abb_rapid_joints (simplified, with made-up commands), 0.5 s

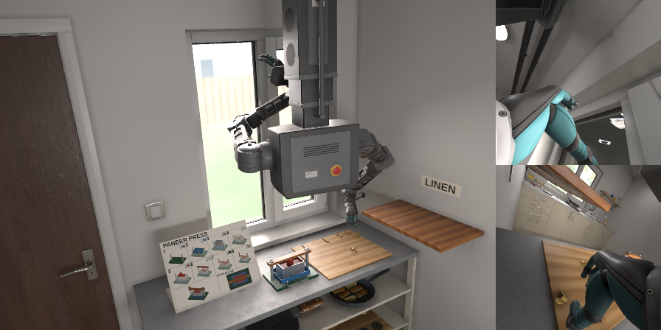R joints 50 53 -97 64 112 -86 -146, 313 -411 65, -21 2 -98, -85 49 19, 31, tips 16 15 108, 16 79 108, 6 44 74, -10 40 66. L joints 99 -3 -60 102 -60 -115 55, 409 36 978, 85 51 11, 35 -40 -85, 96, tips 15 12 123, 21 -106 124, 4 -106 125, -13 -107 122. Torso joints 598. Base. Camera -1219 576 982, 93 -23 -28, -26 -96 -7
T_ROB_R: MoveAbsJ [50.0,52.9,-97.1,64.1,111.7,-85.7,-146.4], v10, fine, tool0;
T_ROB_R: g_MoveTo 31.4;
T_ROB_R: Set_thumb [15.9,14.7,107.5];
T_ROB_R: Set_index [15.7,78.6,108.4];
T_ROB_R: Set_middle [6.5,43.6,74.1];
T_ROB_R: Set_ring [-9.7,40.1,65.9];
T_ROB_L: MoveAbsJ [98.6,-2.6,-59.8,102.2,-60.4,-114.9,55.0], v10, fine, tool0;
T_ROB_L: g_MoveTo 96.0;
T_ROB_L: Set_thumb [15.0,12.1,123.1];
T_ROB_L: Set_index [21.1,-105.7,124.2];
T_ROB_L: Set_middle [4.0,-106.3,125.3];
T_ROB_L: Set_ring [-12.6,-106.9,121.6];
Set_torso [598.1];
Set_base [0.0,0.0,0.0];

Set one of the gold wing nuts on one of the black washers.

T_ROB_R: MoveAbsJ [49.9,52.1,-97.0,61.8,111.3,-86.7,-147.7], v20, fine, tool0;
T_ROB_R: g_MoveTo 31.5;
T_ROB_R: Set_thumb [15.8,15.0,107.5];
T_ROB_R: Set_index [15.7,78.8,108.5];
T_ROB_R: Set_middle [6.5,43.6,74.2];
T_ROB_R: Set_ring [-9.8,40.1,65.5];
Set_base [0.0,0.2,0.0];
